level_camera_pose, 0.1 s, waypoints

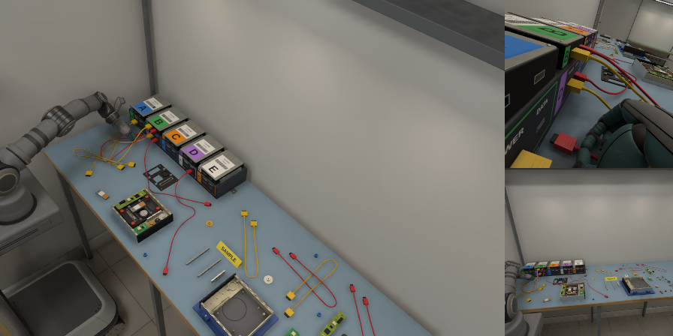R -390 1204 1303, 43 87 22, 53 -5 -85, 0, tips 15 28 90, 17 39 91, 5 36 58. Base. Camera 1203, 7 72 70, 99 -10 0
R402801576543587522553495415000t500500500i500500500m500500500 B500500500

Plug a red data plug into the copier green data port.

R402797575543587522554495416001t501514494i502490492m500500498
